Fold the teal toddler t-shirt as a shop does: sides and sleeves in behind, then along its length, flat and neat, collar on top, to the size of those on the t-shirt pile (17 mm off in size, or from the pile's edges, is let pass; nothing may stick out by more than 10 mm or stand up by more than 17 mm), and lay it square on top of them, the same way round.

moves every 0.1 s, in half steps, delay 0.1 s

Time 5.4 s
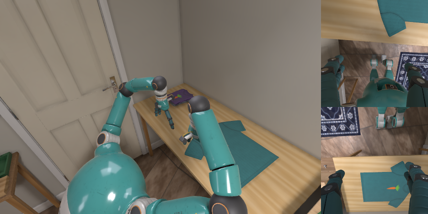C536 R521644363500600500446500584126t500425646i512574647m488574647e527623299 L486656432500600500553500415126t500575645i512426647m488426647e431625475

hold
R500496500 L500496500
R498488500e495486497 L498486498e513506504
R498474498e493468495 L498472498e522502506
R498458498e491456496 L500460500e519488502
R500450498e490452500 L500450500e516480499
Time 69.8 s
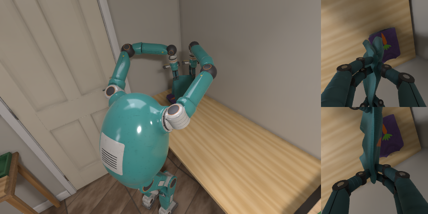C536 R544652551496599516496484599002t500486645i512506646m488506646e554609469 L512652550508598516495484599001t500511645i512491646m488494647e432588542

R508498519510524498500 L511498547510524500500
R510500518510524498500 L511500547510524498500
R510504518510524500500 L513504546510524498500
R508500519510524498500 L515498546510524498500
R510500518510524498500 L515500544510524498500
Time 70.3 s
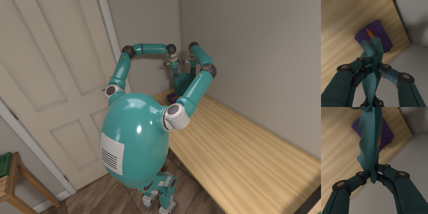C536 R547651557502597526520474594002t500486644i512506646m488506646e553609469 L515653564514596523520475595001t500510645i512491646m488494647e433592545

R508500519510524498500 L515500544511524496500
R508502519511524496500 L517500546511524496500
R508502519511524494500 L517502546511524496500
R508502519511524494500 L519504543511524496500
R506502519511524496500 L518504541509524494500
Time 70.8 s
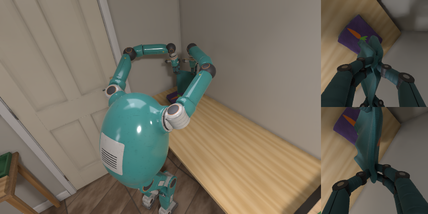C536 R549652562511594533538466586002t500487644i512506646m488506646e552608470 L520653575522594528538466586000t500510644i512491646m488494647e433595547

R505502517509524494500 L520502541511524494500
R505504517509522494500 L518502541511522494500
R506504519511522494500 L520504539511522492500
R508504519511522492500e482494512 L520506539509522492500
R505504517509520492500 L521504537509522492500e503516506
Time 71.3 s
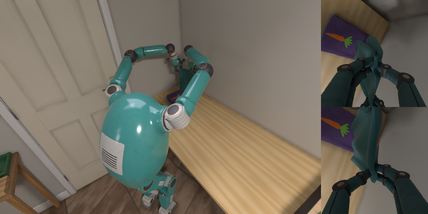C536 R551653567524590538554456572002t500487644i512506646m488506646e549609472 L525654587533589530554455572000t500510644i512492646m488494647e433601550

R505504517509520492500 L521504535509520492500
R505500517511520492500 L521500533510520490500
R505508515508520490500 L520508531509518492500
R505506515506518491500 L520506531507518493500
R505504515507516493500 L519504527506518491500
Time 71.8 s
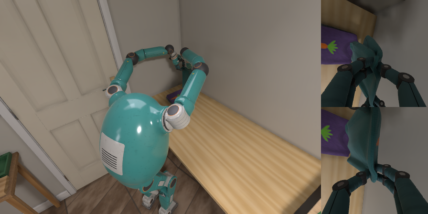C536 R553654572538584539562445556002t500487644i512506646m488506646e543608476 L531655596546584530563446556000t500510644i512492646m488494647e435606552

R505506515507516493500 L518504527506516491500
R503506514505516493500 L519504525506514491500
R503506514505514493500 L518506521505514493500
R504504511505512493500 L516504519505514493500
R504504509505512493500 L516504517505512493500
